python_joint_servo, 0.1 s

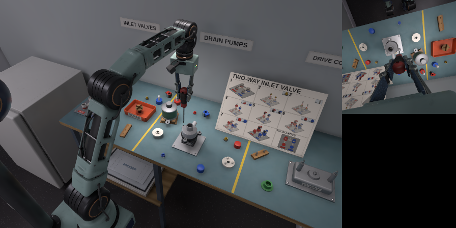R joints 9 25 -2 64 0 92 -14, 550 -96 269, 0 -1 -100, -5 100 -1, 31. Torso joints 296. Base. Camera -159 -410 868, 65 35 -68, 46 -89 -2
arm.servo_j([0.158, 0.428, -0.030, 1.113, 0.004, 1.603, -0.237])
arm.gripper.move(0.031)
torso.move(0.296)
base.move(0.000, 0.000, 0.000)

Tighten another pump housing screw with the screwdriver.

arm.servo_j([0.171, 0.425, -0.011, 1.154, -0.004, 1.565, -0.348])
arm.gripper.move(0.000)
